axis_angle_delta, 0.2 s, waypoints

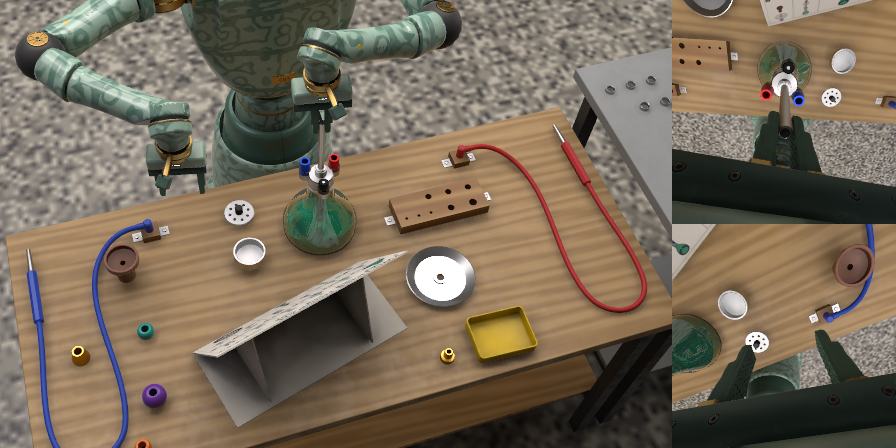R 464 -301 254, 1 0 -100, -22 -98 0, 68. L 471 -11 358, 1 1 -100, -18 -98 -1, 13. Base. Camera 1534 -367 1719, -51 19 -84, 31 95 3

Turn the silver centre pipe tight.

right position: 0.0 0.0 0.0; rotation: 0.48 -0.80 -0.36 0.2
left position: -0.2 -0.1 -0.1; rotation: 0.41 0.89 -0.19 0.2; gripper: 0.7
